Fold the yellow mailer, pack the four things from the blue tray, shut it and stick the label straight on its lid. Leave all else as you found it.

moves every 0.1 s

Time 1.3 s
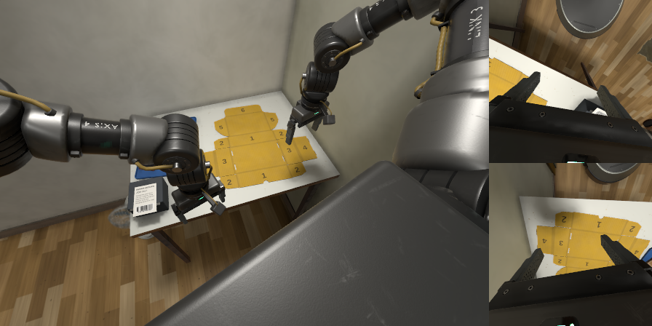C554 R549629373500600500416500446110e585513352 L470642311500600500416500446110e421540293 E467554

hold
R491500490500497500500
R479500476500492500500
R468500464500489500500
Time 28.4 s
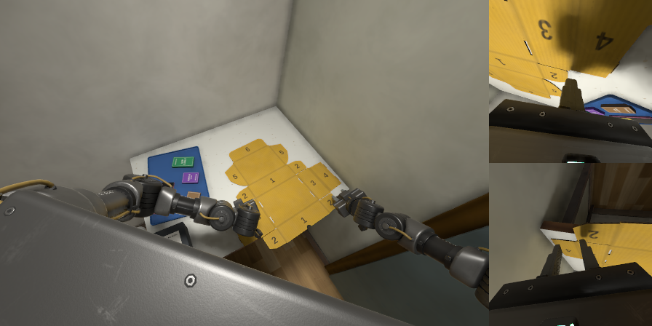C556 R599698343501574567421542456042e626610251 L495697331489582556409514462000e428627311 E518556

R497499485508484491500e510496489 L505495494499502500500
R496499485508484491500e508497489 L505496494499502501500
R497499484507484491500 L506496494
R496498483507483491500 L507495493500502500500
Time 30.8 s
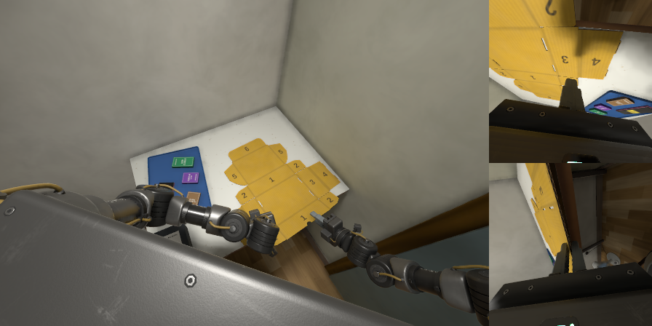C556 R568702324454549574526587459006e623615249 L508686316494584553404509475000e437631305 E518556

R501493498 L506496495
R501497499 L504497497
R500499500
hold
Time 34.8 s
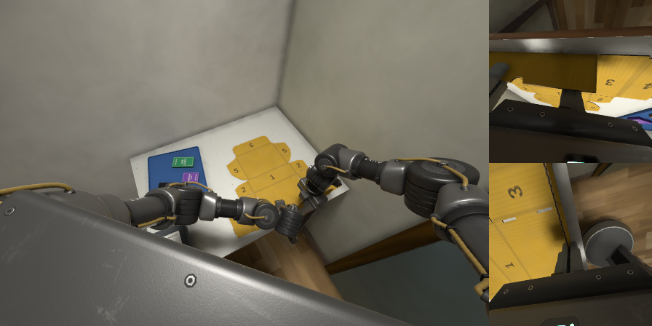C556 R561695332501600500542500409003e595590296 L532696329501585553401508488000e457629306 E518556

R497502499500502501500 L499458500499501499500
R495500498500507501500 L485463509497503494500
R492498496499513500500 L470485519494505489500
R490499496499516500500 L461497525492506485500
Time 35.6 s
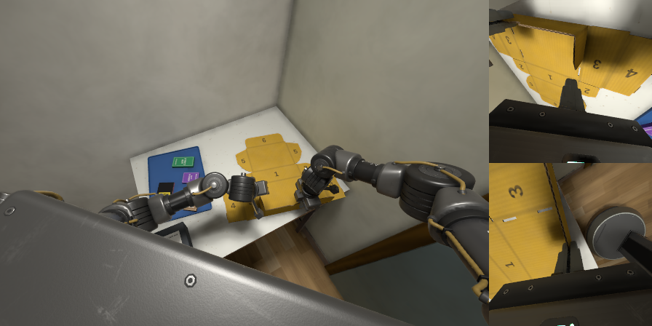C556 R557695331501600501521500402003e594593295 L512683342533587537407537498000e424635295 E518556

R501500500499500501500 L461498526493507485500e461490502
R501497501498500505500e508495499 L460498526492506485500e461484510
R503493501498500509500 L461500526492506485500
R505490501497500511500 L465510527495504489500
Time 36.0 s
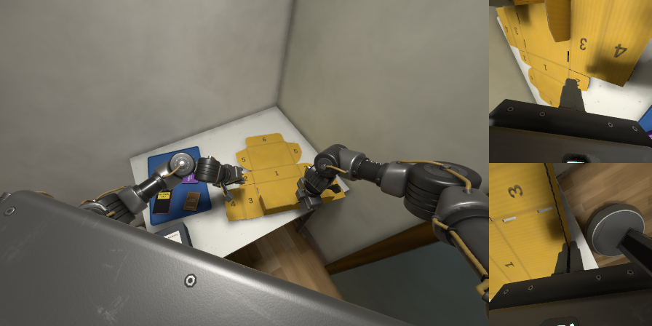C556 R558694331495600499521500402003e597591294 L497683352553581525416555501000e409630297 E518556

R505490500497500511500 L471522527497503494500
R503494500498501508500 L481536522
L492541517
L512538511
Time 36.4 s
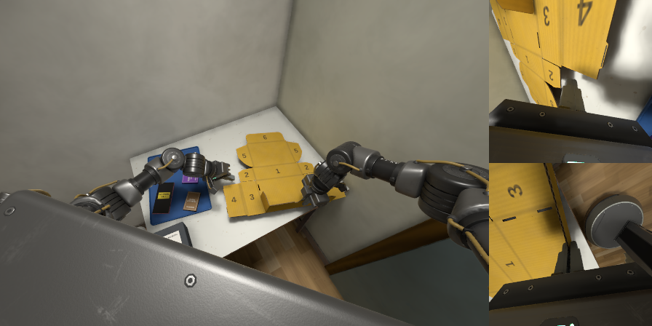C556 R559691331486599498520501402003e602590293 L488695362559578521420560501000e408628300 E518556

R499502499499500501500 L526527508
R498505498499500498500 L526505506500499505500
R497508498500500494500 L518488502499499509500
R496510498501500492500 L516482504499499508500
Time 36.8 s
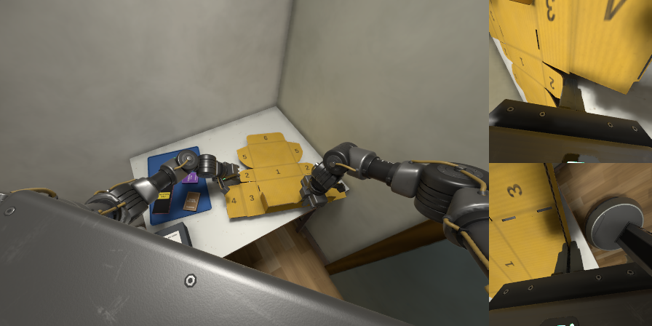C556 R558692331491600498520500402003e599591293 L496699364554582521416555500000e417629304 E518556

R494509499502499492500 L520488503499498504500
R495506499501499494500 L524490505499497505500
R498503499500499497500 L527492505498496508500
R500501500500499499500 L533494507497496512500
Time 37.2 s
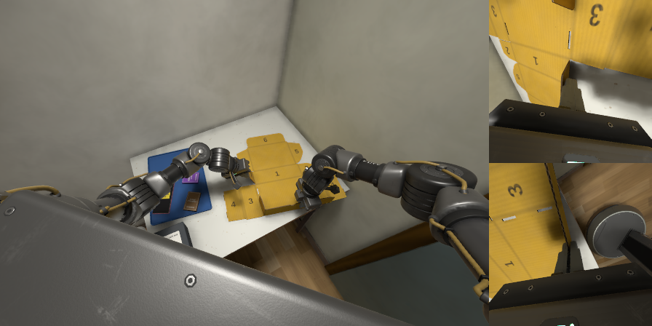C556 R557695331499600500520500402003e595592295 L505695366546586521412548496000e427628308 E518556

L537500507497496514500
R501501500 L535510507497495514500
L530518507497495514500
L520522504497496513500
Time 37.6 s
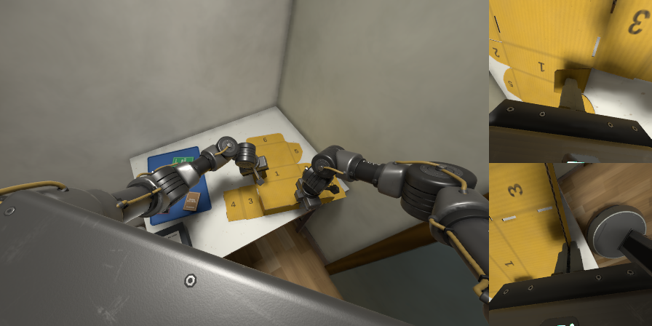C556 R557695331499600501520501402003e594592295 L519699369527594519405530489000e448624315 E518556

L511520502498497510500
L504513501499498506500
hold
L500504500
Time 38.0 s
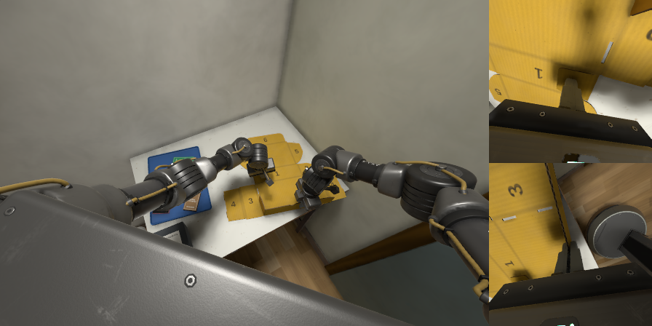C556 R557695331499600501520501402003e594592295 L522703370517597518403520486000e459620317 E518556

hold
hold
L500482500
R498500500499501499500 L499461500500500500540e487501503
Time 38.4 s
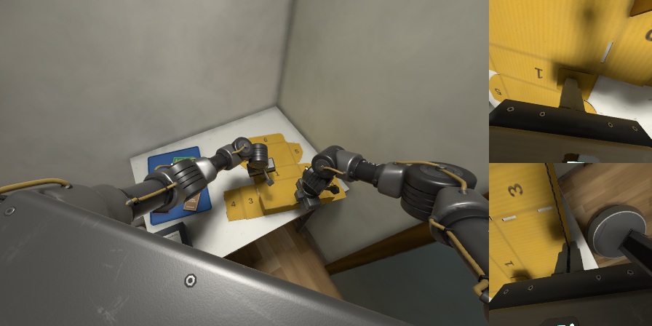C556 R557695331499600501520501402003e594592295 L522701369517597518403520485000e458620317 E518556

R488499497499507499500 L490451503500500500540e484500504
R477498495500514499500 L481456505500501500540e485499505
R469498494500518499500 L478473511499507501535e490493510
R468499494499520500500 L480488517498513502500
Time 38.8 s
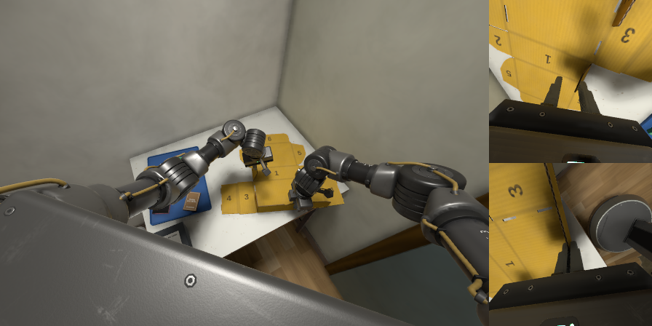C556 R549694329500600501504501400003e590594296 L516685371517597518403519489039e452620319 E518556

R468501496499520500500 L483498520497517503500
R471503497499518500500 L484501520496518504500
R481503498500511499500 L485500519497518504500
R493502498 L486501517497516503500
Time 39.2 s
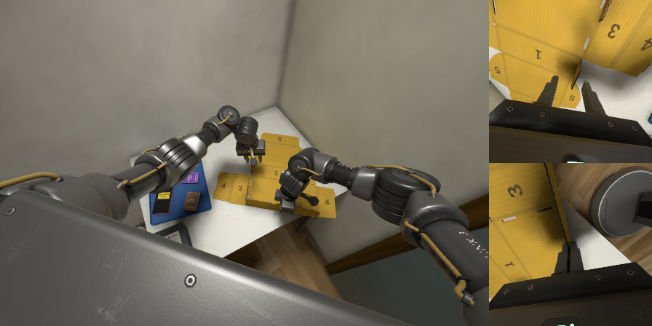C556 R538695328500600500480500402003e582598295 L510684379516598509402515512046e454610328 E518556

R499501499500501500500 L492509511498510501500
L499517506
R501501500499500500500 L503523502
L504523502
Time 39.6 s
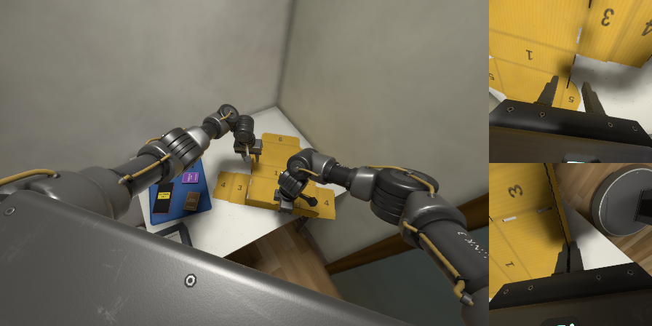C556 R538695328500600501479501402003e581598295 L508690382516599506403514521046e458606331 E518556

L503515501
hold
hold
L500500500
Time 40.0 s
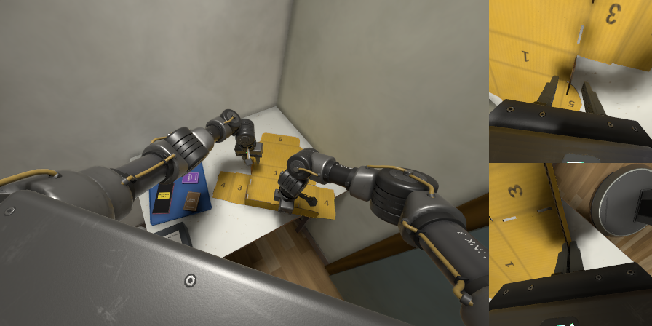C556 R538695328500600501479501402003e581598296 L509694382516599506403514520046e460605331 E518556

hold
L500500500500500500495
hold
hold
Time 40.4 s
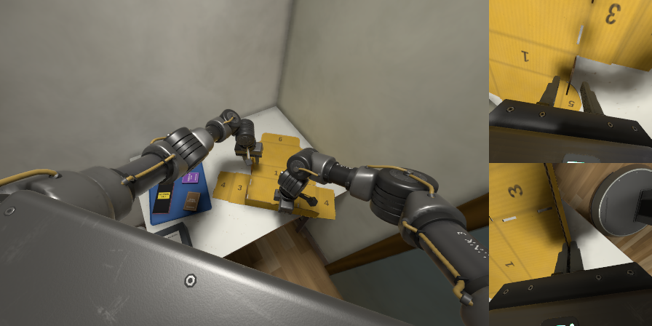C556 R538695328500600501479501402003e581598296 L509694382516599506403514520041e460605331 E518556

L500500500500500500495
hold
L500500500500500500495
hold
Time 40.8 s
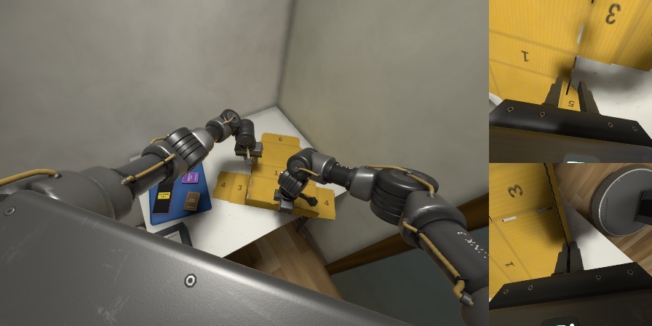C556 R538695328500600501479501402003e581598296 L509694382516599506403514520031e460605331 E518556

L500500500500500501495
hold
L501500500500500500495
hold
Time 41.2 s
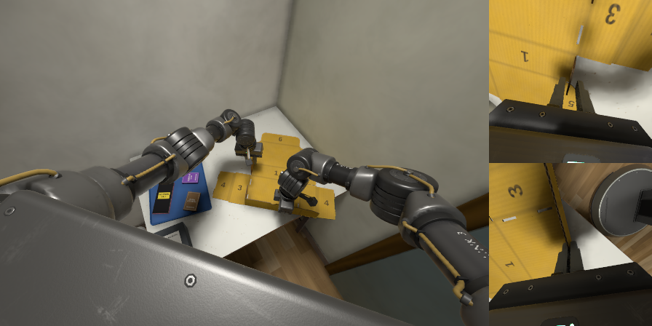C556 R538695328500600501479501402003e581598296 L509694382515599506403514520021e461605331 E518556

L500500500500500500495
hold
L500500500500500500495
hold
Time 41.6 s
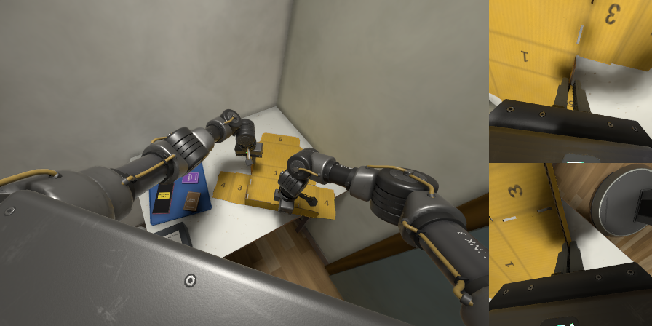C556 R538695328500600501479501402003e581598295 L509694382515599506403514520011e461605331 E518556

L500500500500500500497
hold
L500500500500500500497
hold
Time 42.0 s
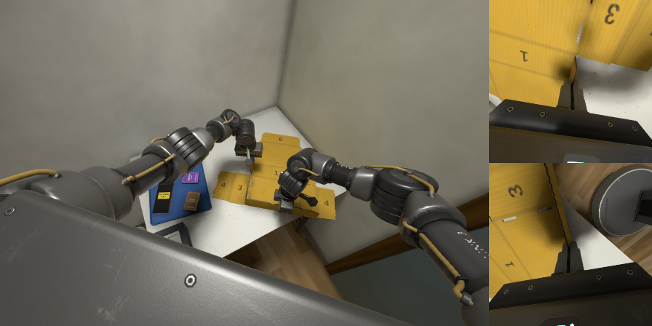C556 R538695328500600501479501402003e581598295 L509694382515599506403513520003e461605331 E518556

hold
L500498497503500499500
L499496490507501498500e469522490
L496495483509501498504e458529483
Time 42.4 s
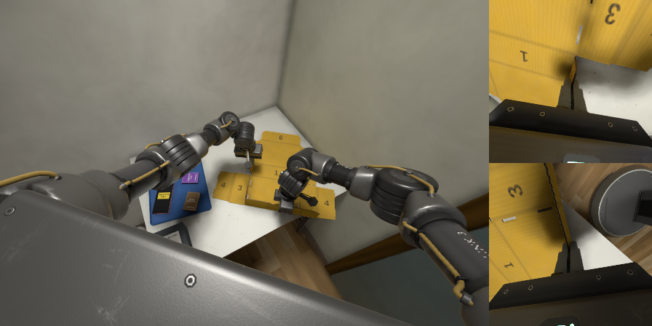C556 R538695327500600500480500402003e581598295 L508693381516598513403513521003e454610328 E518556

L496495478510503498500
L496498477509505497500
R500501503 L497501476508507495504
L495504477508509493504
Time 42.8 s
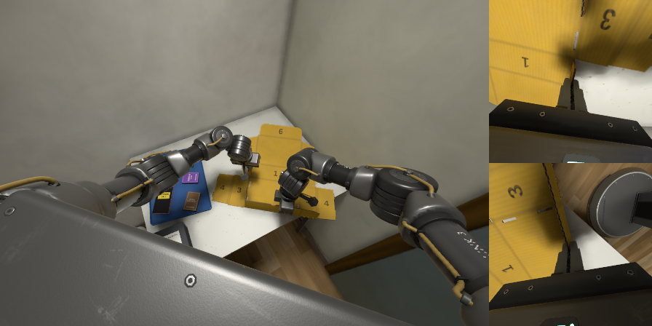C556 R538695327500600498481498402003e581598296 L506691374521594528405513527004e438620321 E518556

L494507477508511491500
L493512478508513492504
L493517479509514494500
L494521481510514498500
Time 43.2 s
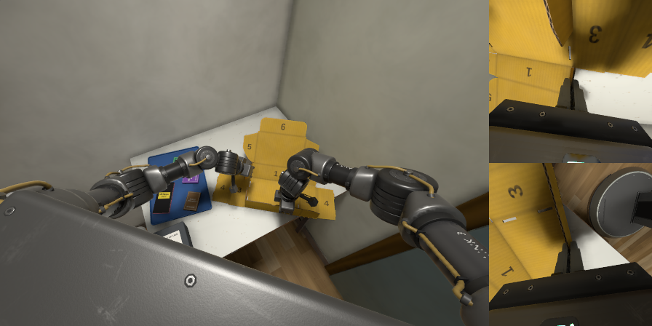C556 R538695327500600499481499402003e582598296 L503693368536585538412519543004e422624314 E518556

L496524483512513502500
L498525487513509506500
L499526489514503508500
L499521492511499508500
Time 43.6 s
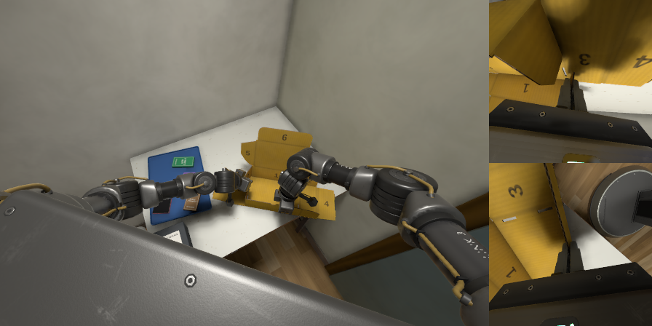C556 R538695327500600499480499402003e581598296 L502700362535579551415504552003e417627307 E518556

L499514495506499506500
hold
hold
hold
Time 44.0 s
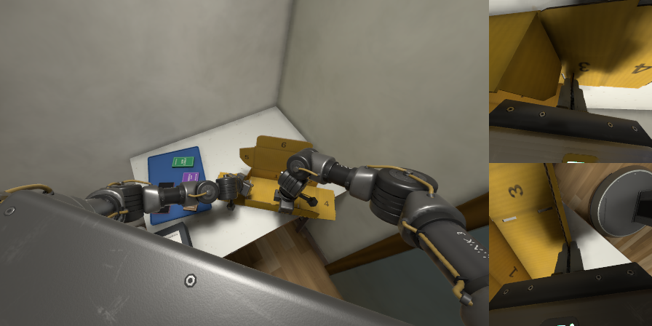C556 R538695327500600500480500402003e581598296 L502701361532578554414500551003e418628306 E518556

L499507500499501501509
L499510500
L499512500
L500513501
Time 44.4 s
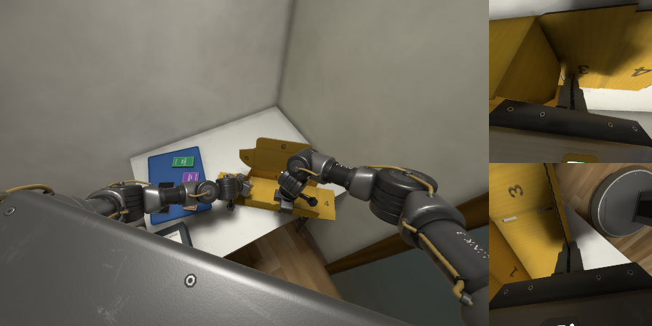C556 R538695328500600500480500402003e581598296 L502702361533578553414501551004e418628306 E518556

hold
L500510502501500502509
hold
hold
L499508502
